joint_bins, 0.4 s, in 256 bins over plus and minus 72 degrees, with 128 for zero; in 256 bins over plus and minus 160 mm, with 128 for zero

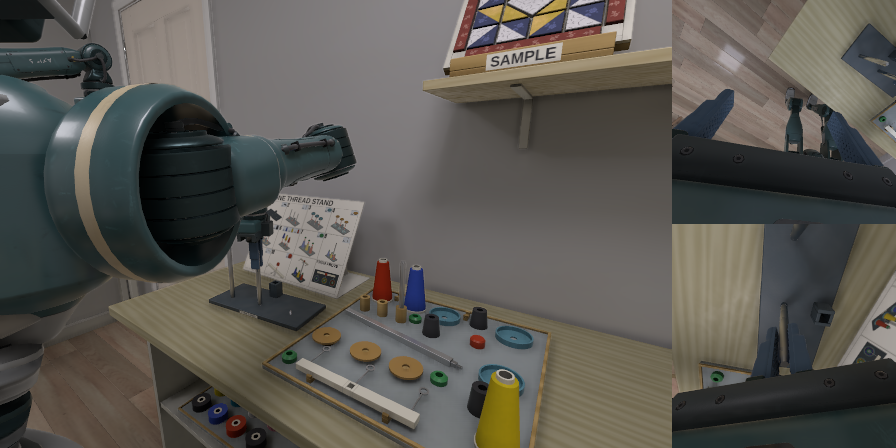R joints 97 17 -109 76 -80 75 -35, 526 -65 934, 0 0 -100, 100 5 0, 12. L joints 136 41 -118 72 -60 104 -154, 494 308 1231, 0 0 -100, 0 -100 0, 110. Torso joints 411. Base. Camera -224 -430 1217, 96 20 -22, 20 -98 -1

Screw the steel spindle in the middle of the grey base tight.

131 126 122 128 132 125 210 0 128 128 128 128 128 128 128 255 129 128 128 128
